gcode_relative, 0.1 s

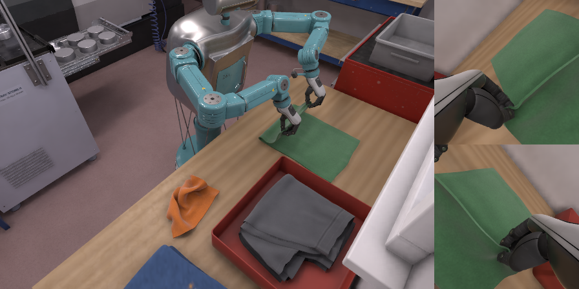R 507 -81 82, -20 -3 -98, 97 15 -20, 0, tips 15 44 123, 23 54 125, 5 54 124. L 504 138 83, -19 -1 -98, -98 -6 19, 0, tips 12 -43 122, 18 -57 125, 3 -56 125. Base. Camera 817 -874 867, -44 51 -74, 76 65 0

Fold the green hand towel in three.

T1 G91 G1 X7.4 Y1.2 Z-6.5 A0.1 B0.7 C-0.1 S0.0
T2 G91 G1 X7.9 Y1.3 Z-6.4 A0.0 B0.6 C-0.1 S0.0
